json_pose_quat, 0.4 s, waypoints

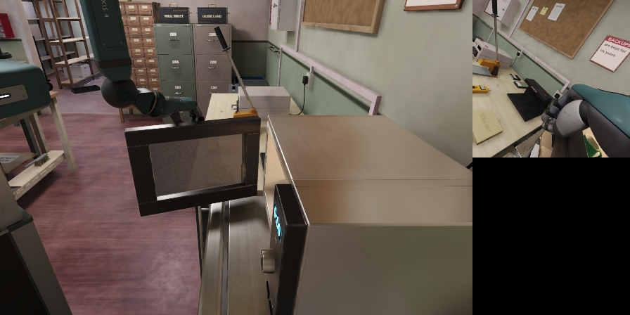R 225 505 1106, 3 42 -90, 46 80 39, 0, tips 14 41 123, 22 50 125, 4 49 125. Camera 741 -56 1399, -48 75 -46, 84 55 1
{"arm": {"position": [0.225, 0.505, 1.106], "rotation": [0.036, -0.235, -0.947, -0.215], "gripper": 0.000, "thumb": [0.014, 0.041, 0.123], "index": [0.022, 0.050, 0.125], "middle": [0.004, 0.049, 0.125]}}

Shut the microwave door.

{"arm": {"position": [0.269, 0.445, 1.104], "rotation": [0.040, -0.310, -0.917, -0.248], "thumb": [0.014, 0.042, 0.122], "index": [0.022, 0.049, 0.125]}}
